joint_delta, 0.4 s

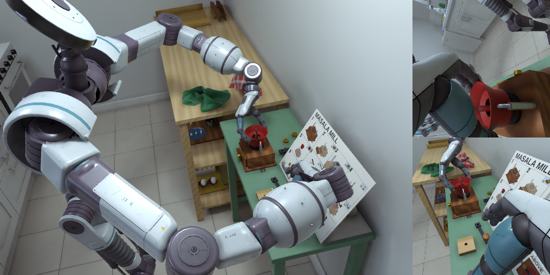R joints 79 37 -74 76 120 -74 -31, 676 -88 192, -54 19 -82, 34 94 0, 119, tips 21 -14 152, 30 130 154, 6 130 154. L joints 87 66 -97 97 136 -59 -143, 600 277 145, 41 -45 -80, 74 67 0, 86, tips 22 -5 154, 33 -109 155, 9 -114 154. Torso joints 543. Base. Camera 516 -917 1111, -8 77 -63, 99 2 -11

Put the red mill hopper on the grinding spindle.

R500500500501500500500500t500500500i500500500m500500500 L496499502496502500495485t500474499i500509500m500518499 B500500500
